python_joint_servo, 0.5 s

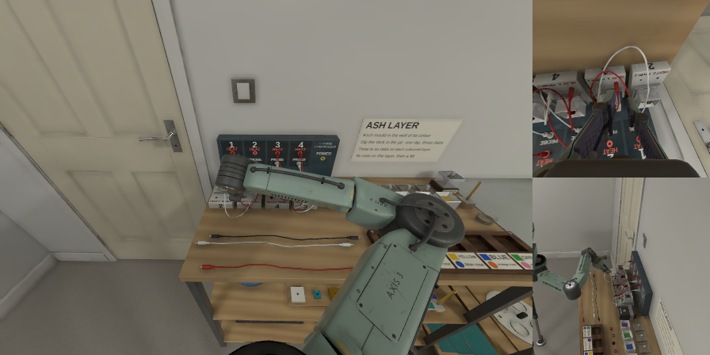R joints 53 98 -77 130 66 -80 -97, 732 104 920, 65 10 -76, 1 99 14, 18. Torso joints 593. Base. Camera 244 1 1338, 81 1 -59, 2 -100 0
arm.servo_j([0.933, 1.713, -1.351, 2.269, 1.152, -1.391, -1.686])
arm.gripper.move(0.018)
torso.move(0.593)
base.move(0.000, 0.000, 0.000)

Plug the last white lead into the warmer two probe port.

arm.servo_j([0.648, 1.816, -1.276, 1.805, 1.854, -1.740, -1.289])
